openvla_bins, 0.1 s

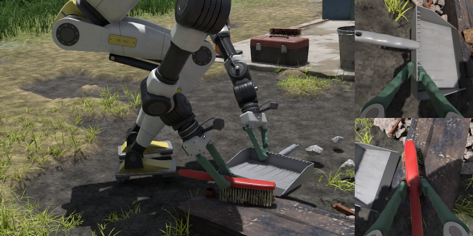R 137 174 1284, 58 79 18, -28 41 -87, 35. L 306 134 1570, 23 92 -33, -74 -6 -67, 2. Camera 724, -6 -95 -32

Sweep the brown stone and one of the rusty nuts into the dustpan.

132 124 139 128 128 128 53 128 128 128 128 128 128 0
